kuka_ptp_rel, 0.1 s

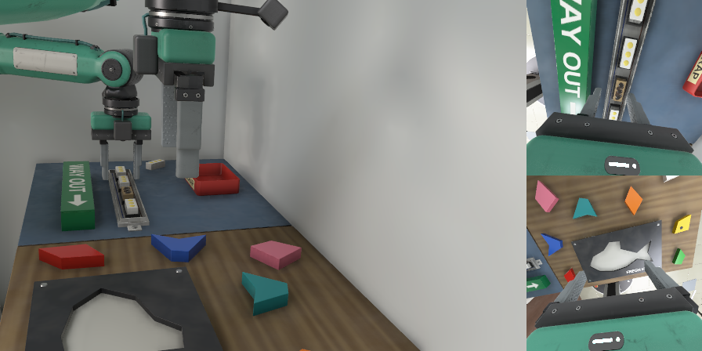R joints 54 35 -67 109 -117 99 -114, 521 -137 242, 0 0 -100, 0 -100 0, 110. L joints 11 42 -28 99 43 -89 119, 482 357 66, -1 0 -100, 100 4 -1, 49. Torso joints 832. Base. Camera 444 -649 374, 31 91 -29, 95 -30 7

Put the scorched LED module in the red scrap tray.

L: PTP_REL {A1 0.12, A2 -0.69, A3 -0.43, A4 -1.60, A5 -0.58, A6 1.08, A7 -0.57}
L: GRIP(37.5)
